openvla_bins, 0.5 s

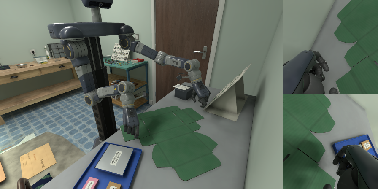R -46 199 699, -9 86 51, 34 51 -79, 29, tips 16 16 107, 16 78 108, 6 44 74, -10 40 66, -21 39 59. L 338 61 798, 10 81 57, -35 -51 79, 24, tips 16 -20 108, 16 -74 107, 6 -43 73, -10 -40 65, -21 -39 59. Base. Camera 1305, -5 -90 -44

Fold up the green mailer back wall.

128 128 128 128 128 128 80 128 128 128 128 128 128 128 128 128 128 128 128 128 128 128 134 172 142 129 130 129 80 128 129 128 128 127 128 128 128 128 128 128 128 128 128 129 128 128 128
